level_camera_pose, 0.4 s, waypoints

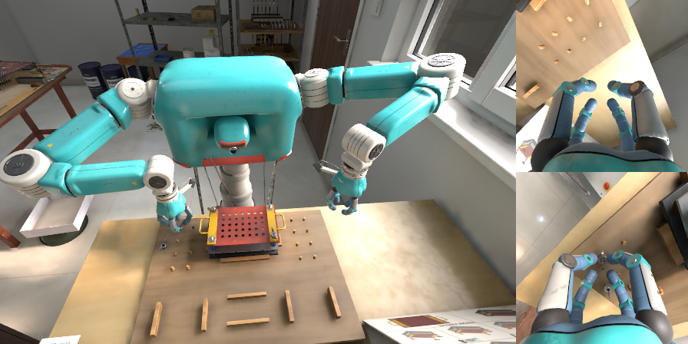R -246 625 450, 0 100 1, 17 1 -99, 24, tips 0 -18 123, 19 0 123, 0 19 123, -19 0 123. L 239 528 443, 0 100 0, -26 0 97, 27, tips 0 20 123, 20 0 123, 0 -20 123, -20 0 123. Base. Camera 671, 0 67 74, 100 -1 0
R438656362500600501517501401024t500500500i500500500m500500500r500500500 L560632361500600500474500597027t500500500i500500500m500500500r500500500 B500500500

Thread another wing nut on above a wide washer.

R438660362500600501517501401024m500501500
